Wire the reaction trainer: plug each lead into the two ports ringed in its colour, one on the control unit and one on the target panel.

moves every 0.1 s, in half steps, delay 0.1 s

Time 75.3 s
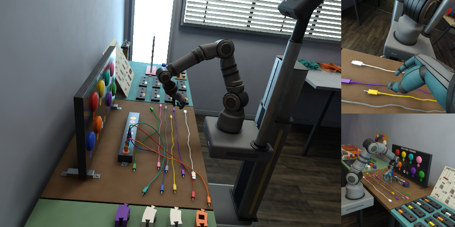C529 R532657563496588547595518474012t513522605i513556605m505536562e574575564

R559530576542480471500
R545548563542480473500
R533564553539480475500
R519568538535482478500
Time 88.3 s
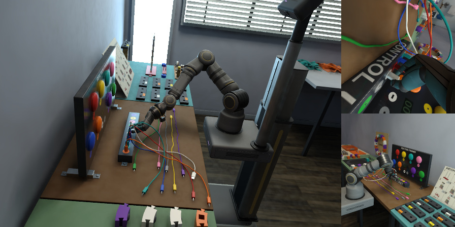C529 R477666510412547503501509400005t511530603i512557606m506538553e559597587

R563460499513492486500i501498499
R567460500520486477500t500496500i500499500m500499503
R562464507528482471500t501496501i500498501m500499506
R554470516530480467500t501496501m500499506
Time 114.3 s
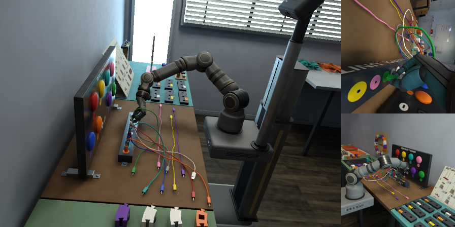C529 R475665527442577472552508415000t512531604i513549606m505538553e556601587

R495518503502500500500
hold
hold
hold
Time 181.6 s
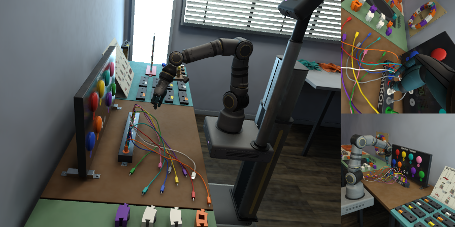C529 R503632507492600504452500412008t513525605i513554605m505537562e590569551

hold
R500496502
R500486502e500488500
R500472502e500474500
R500454500e500458500
R500440502e502448498
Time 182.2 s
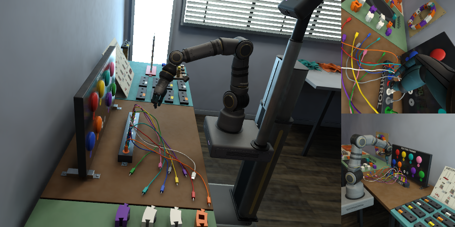C529 R503629507492600504452500412008t513525605i513554605m505537562e590566551

R500434500e503444496
R500436502e502442498
R500438500e500442498
R500440502e500442500
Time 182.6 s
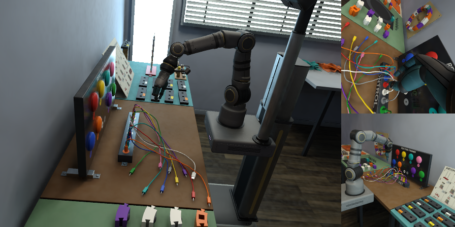C529 R503619507492600504452500412008t513525605i513554605m505537562e591557551

R498440502e500442500
R498442502e500442500
R498444502e498442500
R500442502e500442500
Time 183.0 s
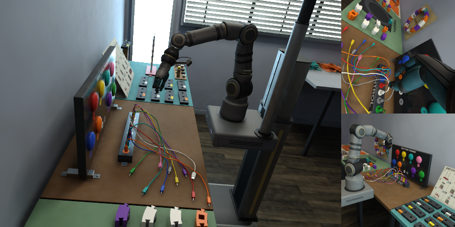C529 R503610507492600504452500412008t513525605i513554605m505537562e591548551

R500444502e500442500
R500442502e500442500
R500448500e498442502
R500458502e495446505
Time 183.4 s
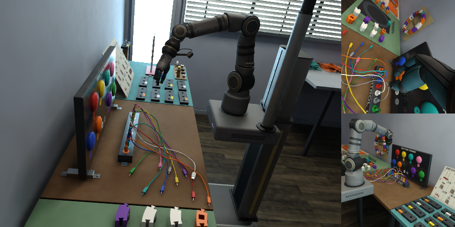C529 R503601507492600504452500412008t513525605i513554605m505537562e591539551

R500474502e495462505
hold
hold
hold
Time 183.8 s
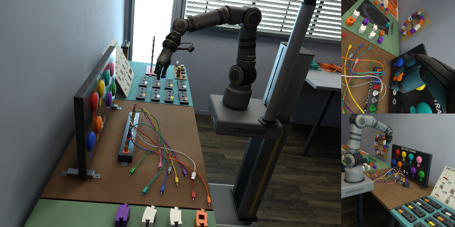C529 R503597507492600504452500412008t513525605i513554605m505537562e590535552

hold
B500502500
B500507500
B499516500
B499526500
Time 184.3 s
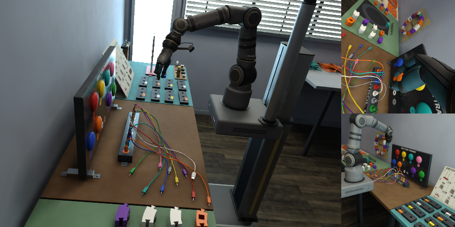C529 R503597506492600504452500412008t513525605i513554605m505537562e590535549

B499535500
B499543499
B499551499
B499557499
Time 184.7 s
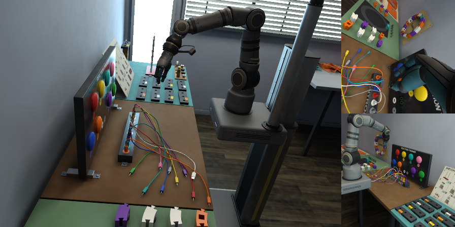C529 R504597491492600504452500413008t513525605i513554605m505537562e591535532

B499563500
B498568499
B498572499
B498574499
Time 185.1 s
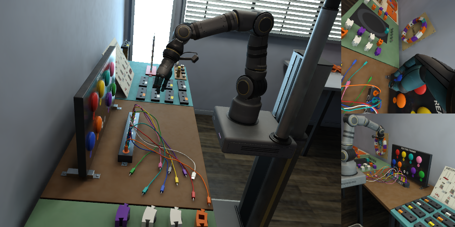C529 R505597465492600504451500413008t513525605i513554605m505537562e593535505

B498575499
B498575499
B499573499
B499571500
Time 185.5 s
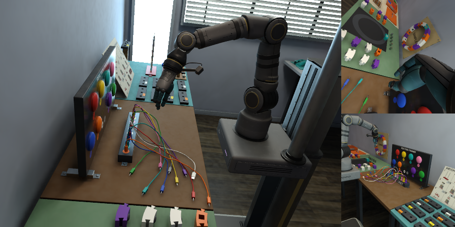C529 R506597435492600504451500413008t513525605i513554605m505537562e594535475

B499567500
B498563499
B498556499
B498550499
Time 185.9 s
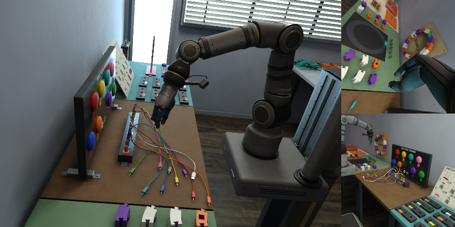C529 R507597408492600505451500413008t513525605i513554605m505537562e595535450

B499542500
B500534500
B500524500
B500515499
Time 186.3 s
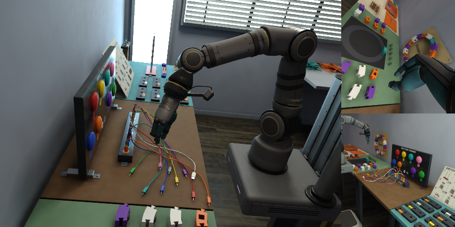C529 R508597392492600505451500413008t513525605i513554605m505537562e595535435

R499498504
hold
hold
hold
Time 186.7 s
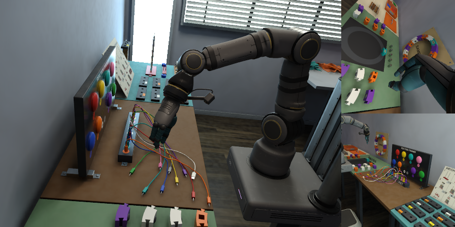C529 R508597390492600504451500413008t513525605i513554605m505537562e595535434

hold
hold
hold
B500502500
B500511500
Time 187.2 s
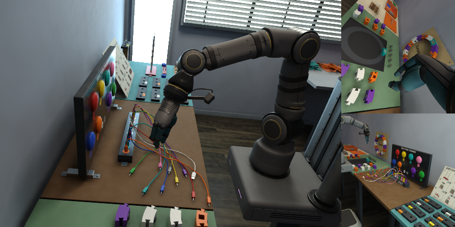C529 R508597390492600504451500413008t513525605i513554605m505537562e595535433

B500526500
B499542500
B499552500
B499553500
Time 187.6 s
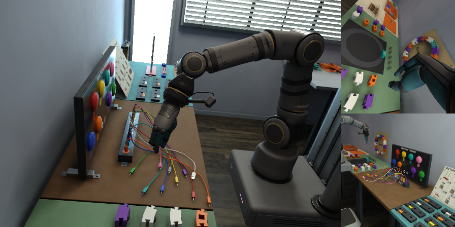C529 R508597379492600504451500413008t513525605i513554605m505537562e596535419

B500546500
B500532500
B500515500
hold
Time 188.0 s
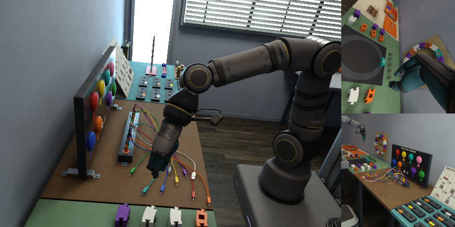C529 R509597361492600505451500413008t513525605i513554605m505537562e596535405

hold
hold
hold
hold
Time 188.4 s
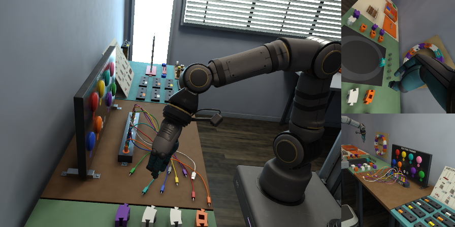C529 R509597362492600504451500413008t513525605i513554605m505537562e596535405

hold
R511514520494506497500
R523530541489512494500
R539550568482520489500
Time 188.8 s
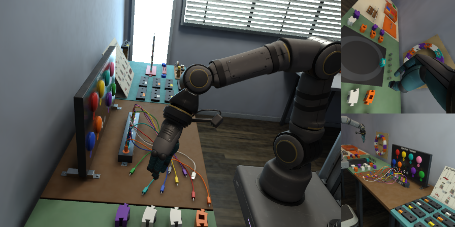C529 R510599363493600503449499414008t513525605i513554605m505537562e598534402

R548564587476528486500
R551572602472532485500
R552576611470534485500
R551578614470534485500
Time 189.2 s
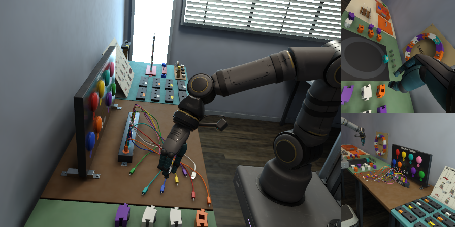C529 R518609377500599489436492423008t513525605i513554605m505537562e603535395

R546582618471536483500
R544582619471534483500
R544580621471534483500
R546578620471532483500
